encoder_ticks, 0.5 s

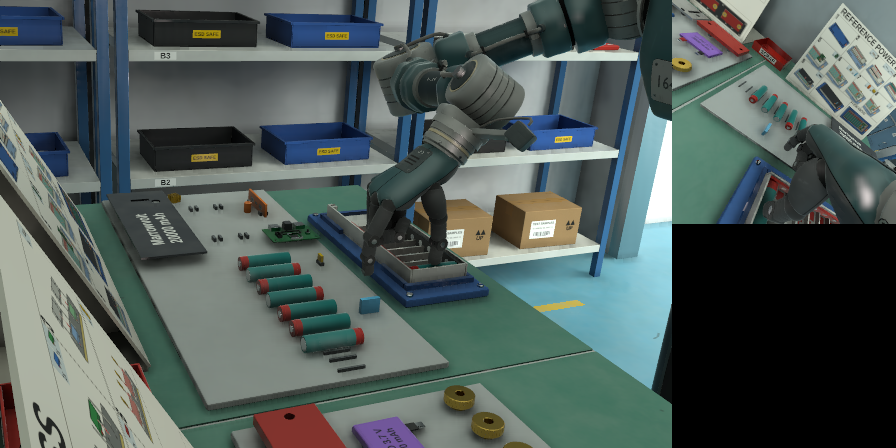R joints 60 30 -75 114 31 -90 76, 508 3 45, -1 2 -100, 100 0 -1, 53, tips 13 -1 124, 15 91 125, 6 43 74, -10 40 66, -21 39 59. Torso joints 664. Base. Camera 987 770 419, -42 -84 -35, -90 43 7
2729,2393,1197,3348,2397,1023,2912,53,13,-1,124,15,91,125,6,43,74,-10,40,66,-21,39,59,664,0,0,2048

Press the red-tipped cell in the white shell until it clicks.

2719,2397,1184,3359,2367,1024,2922,37,18,6,126,15,92,125,6,43,74,-10,40,66,-21,40,59,663,0,0,2048
